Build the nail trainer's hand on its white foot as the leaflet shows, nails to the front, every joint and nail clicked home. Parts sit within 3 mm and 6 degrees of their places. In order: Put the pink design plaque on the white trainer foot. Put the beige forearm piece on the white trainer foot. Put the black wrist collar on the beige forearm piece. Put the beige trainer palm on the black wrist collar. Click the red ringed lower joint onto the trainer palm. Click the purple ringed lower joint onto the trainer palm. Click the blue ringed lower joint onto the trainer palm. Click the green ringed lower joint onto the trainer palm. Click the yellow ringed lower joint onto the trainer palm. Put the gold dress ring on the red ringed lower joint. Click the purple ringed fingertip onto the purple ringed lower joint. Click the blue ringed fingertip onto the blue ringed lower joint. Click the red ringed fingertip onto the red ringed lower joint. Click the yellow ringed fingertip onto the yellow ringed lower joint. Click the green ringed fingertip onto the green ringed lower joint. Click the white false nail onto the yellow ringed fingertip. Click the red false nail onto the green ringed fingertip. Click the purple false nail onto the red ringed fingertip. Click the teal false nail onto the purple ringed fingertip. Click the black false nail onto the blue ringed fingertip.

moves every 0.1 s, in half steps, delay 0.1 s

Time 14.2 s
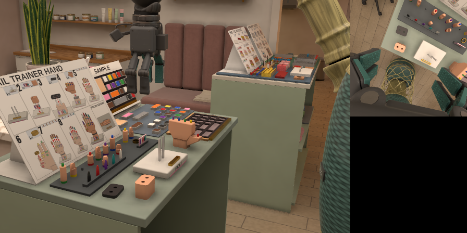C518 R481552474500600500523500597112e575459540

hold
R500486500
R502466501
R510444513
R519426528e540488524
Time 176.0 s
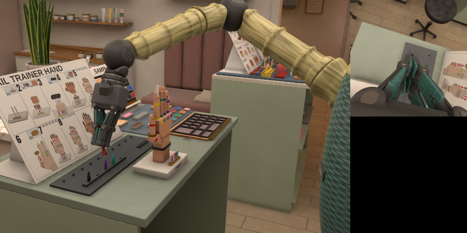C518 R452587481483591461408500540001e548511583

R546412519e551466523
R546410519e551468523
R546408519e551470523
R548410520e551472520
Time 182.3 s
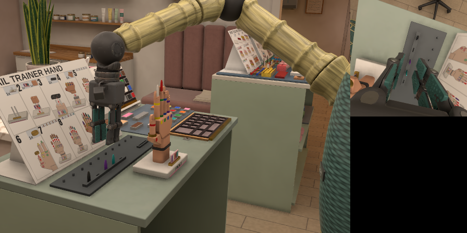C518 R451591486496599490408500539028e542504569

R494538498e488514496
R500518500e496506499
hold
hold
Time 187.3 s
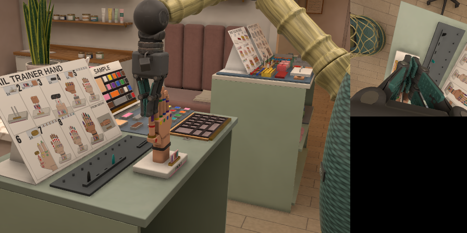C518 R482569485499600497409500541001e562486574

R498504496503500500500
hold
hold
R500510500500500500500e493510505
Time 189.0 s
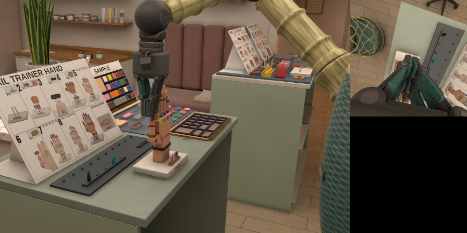C518 R482569485497600494409500541001e562487576

R503494505495500503500
R503494505495500503500
R502492507493500502500
R502494504
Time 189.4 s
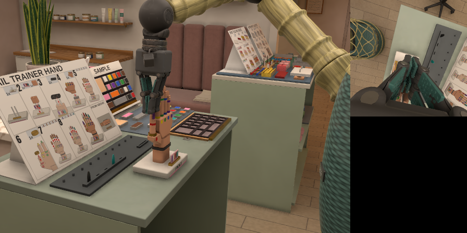C518 R483568487495599490409499541001e565489580

hold
hold
R499504494506500499500
R496508492508500496510
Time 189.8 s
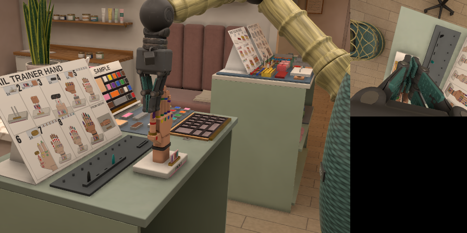C518 R483567487495599489409500541001e566490582

R496508492505500497507
hold
R502498501
hold
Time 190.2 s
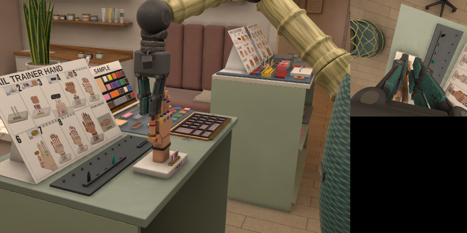C518 R482569486496600492409500540013e564488578

hold
hold
hold
R500482500
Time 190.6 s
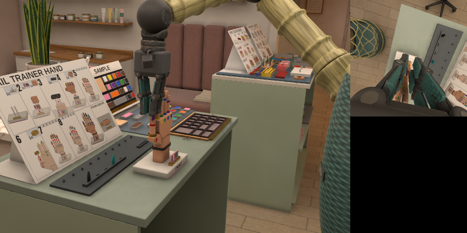C518 R482568486496600492409500540013e564488578

R500462500e508492499
R501438498500502500500e512486497
R500428500500508500500e517478491
R489434504500534500500e522468482
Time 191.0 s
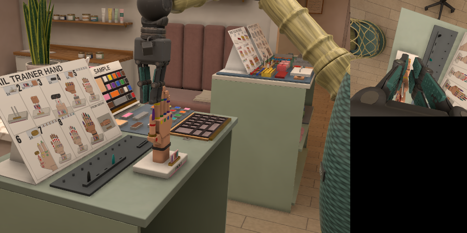C518 R482559486496600492409500542013e566486578

R483452509500562500504e525460471
R474476513499582502500e526454464
R473496514499590502504e522454459
R472514516499594502500e517456452
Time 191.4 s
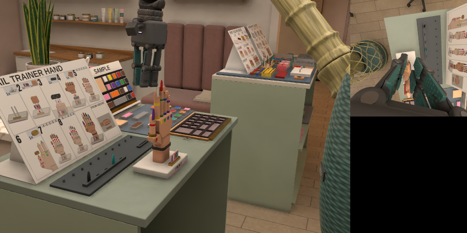C518 R478550489492599494440500580018e571478573

R472528516500596503500e511456445
R472540516500594503500e504458437
R472548516500594503504e497462429
R474556517503596502500e491466421
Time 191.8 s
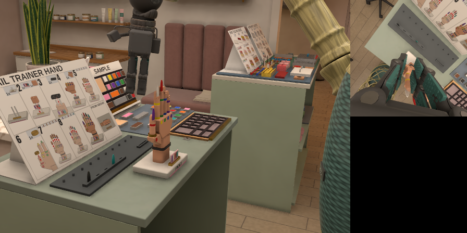C518 R472557493488599500508500600021e574469561

R475560516503594502500e483472412
R475564516503594502500e476478407
R475568516503594502504e466486404
R472568516503594502500e459494404
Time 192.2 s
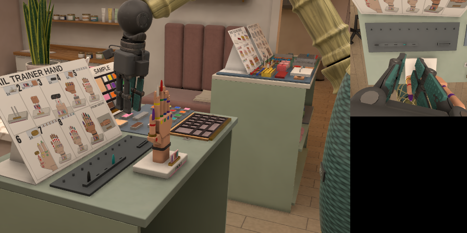C518 R466571496491599510572500570025e570463543

R472568516503596502500e455504406
R475568516504596501500e450514409
R475566516504594501503e449522416
R476568514503586500500
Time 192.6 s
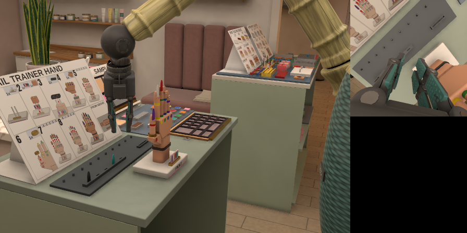C518 R460585500500599516600499504029e559464522

R480566512503572500500
R489552507502544501500
R498536503502516501500
R502518501
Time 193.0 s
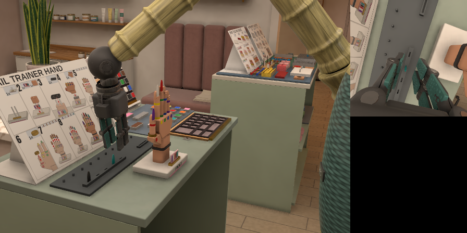C518 R457598502507598516592500460030e549470510

hold
hold
hold
hold
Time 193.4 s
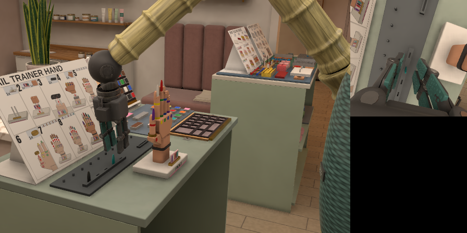C518 R457600502507598516592500461030e548471509

R498512499500502500483e494506508
R498524499
R498528499
R500524500
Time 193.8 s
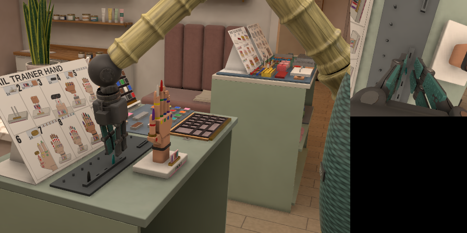C518 R456603502507598516592500460013e547473510

R501512498
R500504500
hold
R500500500500500500487
hold
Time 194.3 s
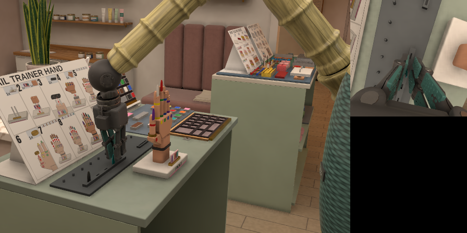C518 R456606502507598516592500460013e545474509

hold
hold
hold
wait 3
R501478498
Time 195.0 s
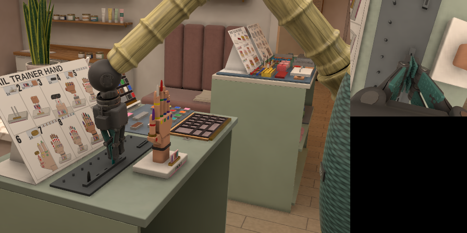C518 R456606502507598516592500460001e545474510

R503456500
R518432504e541464512
R534416512e559454519
R544406515e572448519
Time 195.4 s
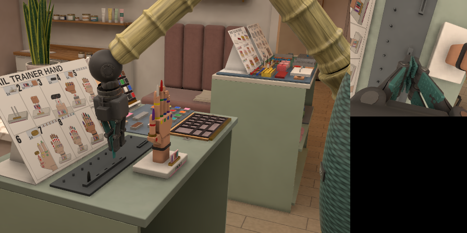C518 R458597503507598516592500460001e550470510

R547406514e573450517
R549406516e576452517
R549406516e577456515
R550406517e577460515
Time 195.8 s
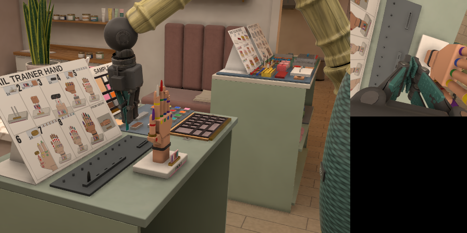C518 R468577506506599516592501460001e566458514

R549404516e577462515
R550406517e577466515
R555412518e580470515
R567424522e584472516
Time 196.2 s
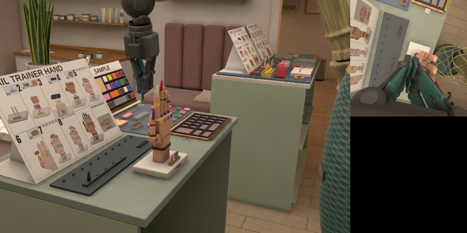C518 R479556509506599516592501460001e584450517

R575444524e586474517
R569486522e564482515
R552526518e536492513
R525542510
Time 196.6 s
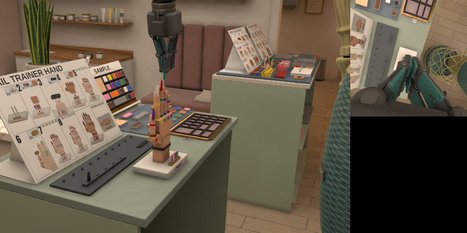C518 R494545514506599516592501460001e601445521

R509536502
R503520500500500500500
hold
hold
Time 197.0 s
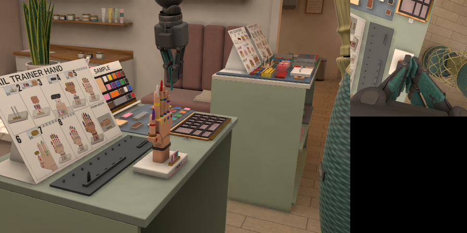C518 R498552516507598516592500460001e602445522

hold
R495504496496500502500
R491508495492500504500
R488510498
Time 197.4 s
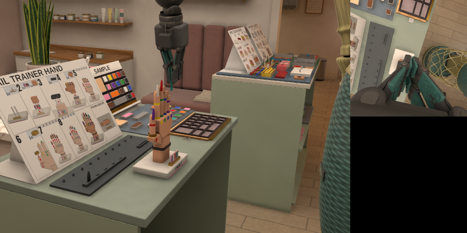C518 R497553515506599515592500460001e602445522

R489512501496500502500
R493512499
R497512500
R500512500
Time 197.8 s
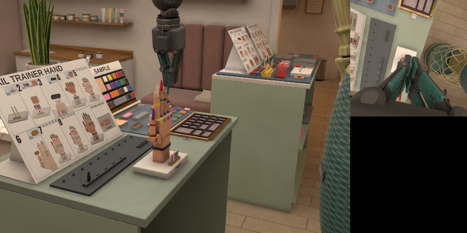C518 R495555515505599511592500460001e599446525

R501512498
Re498502509
R500502500
hold
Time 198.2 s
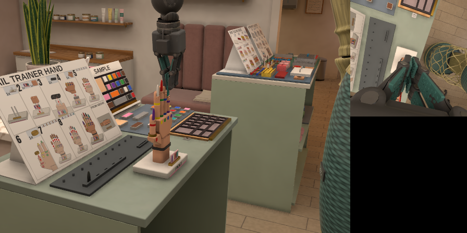C518 R495557515505599511592500460001e599446525

hold
R500508497
R500514497
R500514500
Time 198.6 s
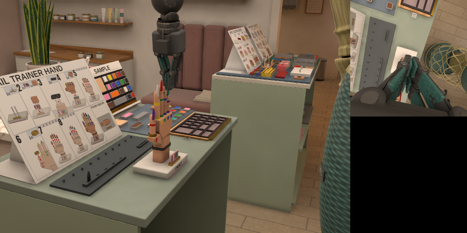C518 R495557515505599511592500460001e599446526

hold
hold
R498506499504500498500
R497500498505500497500
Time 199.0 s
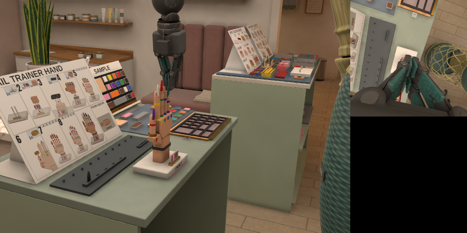C518 R495557515504599511592500460001e599446526

R498494496507500498500
R500492497507500498500
R501492498
hold
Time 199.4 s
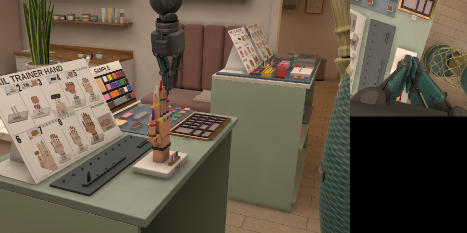C518 R495557515506599515592500460001e598446522

hold
hold
R500502500
R500506500501500498510
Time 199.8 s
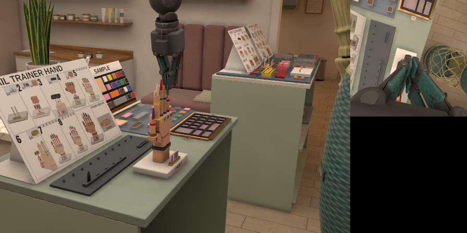C518 R495556515506599516592500460001e598446521

R500504500501500498507
hold
hold
hold
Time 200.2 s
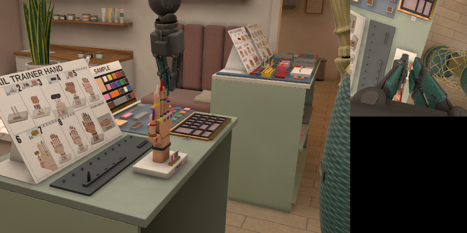C518 R495557515507598516592500460013e597446521

hold
R501482498
R500462497
R490444490e512496502
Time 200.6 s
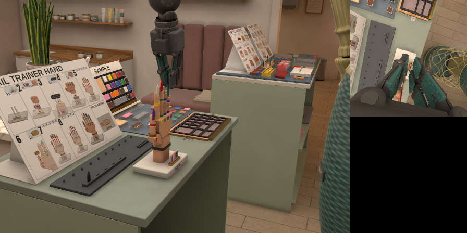C518 R495555515507598516591500460013e598446521

R473440479500500500505
R441460456
R414488432500500500508e424520458
R402514420e406530454
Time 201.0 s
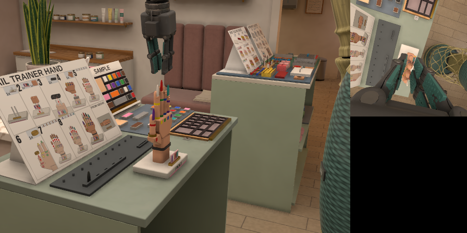C518 R486544508507599516591500460020e596446518

R404532424500500500503e403536451
R414556432e404542454
R423578436e407546457
R432596444e413548462
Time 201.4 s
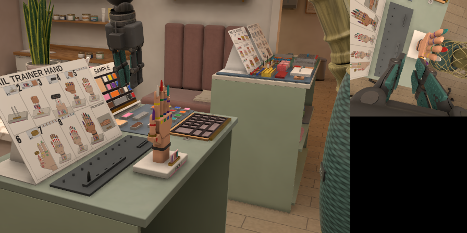C518 R466553492507598516591500460024e575453508

R439604452499500502504e416552464
R442606454e419556467
R444604455e422558469
R450600457e430558470
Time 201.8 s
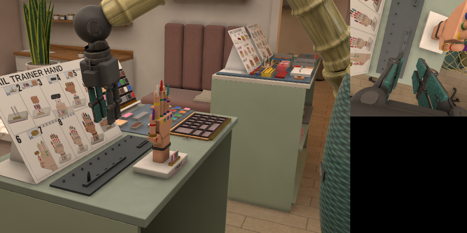C518 R453575482508598516591499460028e556465500

R459590465e441552474
R475576477e456542481
R486566489e469532488
R494552495e479522494
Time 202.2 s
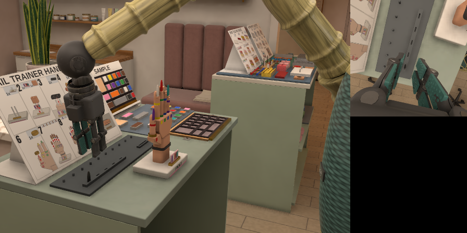C518 R445593475508598516592499460028e543476494

R498538499e485514496
R500520500e494506498
Re498502499
hold
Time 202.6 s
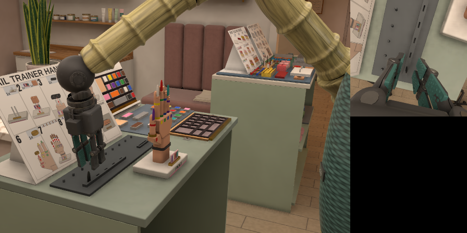C518 R444600475507599516592500460028e540480493

R501500498500498500500
hold
hold
R501510498500500500485
R500522497
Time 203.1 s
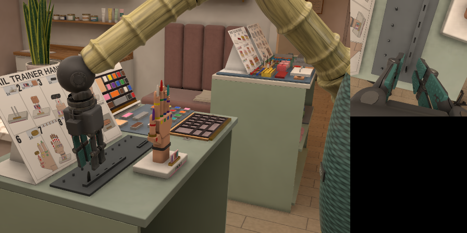C518 R445600475507599516592500461028e540480493

R500528497
R500524497
R501514498
hold
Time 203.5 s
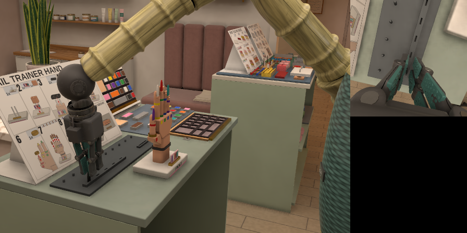C518 R444605474507599516592500461013e538482492

hold
R500498500500500500487
hold
hold
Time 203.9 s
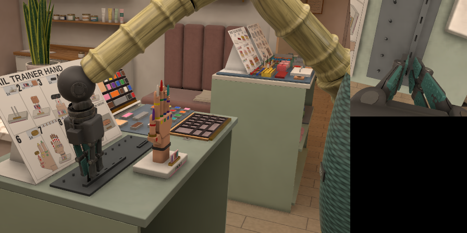C518 R445605474507599516592500461012e538482492

hold
hold
hold
R500482500
R500458500e515482507
